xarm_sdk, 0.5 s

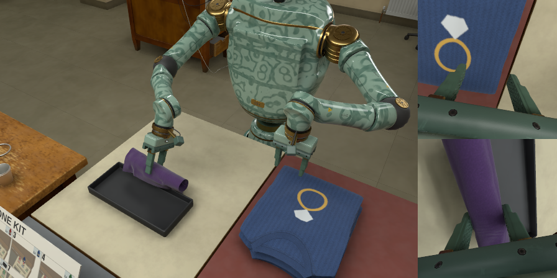R 644 -115 80, 43 1 -90, 90 2 43, 46. L 476 279 173, 0 -1 -100, 2 -100 1, 66. Base. Camera 1224 511 898, -63 -44 -64, -57 82 0
right.set_servo_cartesian([644.4, -115.1, 80.0, 154.5, -0.1, 91.3])
right.set_gripper_position(357)
left.set_servo_cartesian([475.9, 278.9, 172.8, 179.6, -0.1, 1.1])
left.set_gripper_position(508)
base.move(0.0, 0.0, 0.0)

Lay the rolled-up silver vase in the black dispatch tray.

right.set_servo_cartesian([654.2, -121.1, 80.8, 152.9, 0.1, 91.4])
right.set_gripper_position(319)
left.set_servo_cartesian([475.7, 279.1, 172.8, 179.6, -0.1, 1.1])
base.move(0.2, -0.2, 0.0)
